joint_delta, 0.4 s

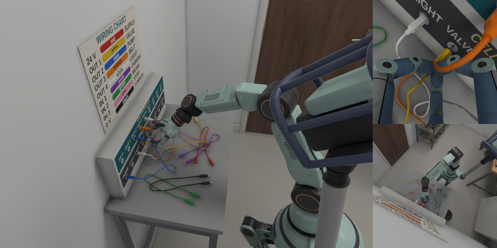R joints 8 13 95 60 41 9, 617 52 78, 55 47 -69, 57 -81 -10, 1, tips 0 -9 134, 7 2 130, -6 6 135. Torso joints 89. Base. Camera 131 664 829, 35 -68 -64, -89 -45 -2

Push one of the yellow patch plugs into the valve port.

R505485525510499484499t500507495i496499498m509491492 B500500500
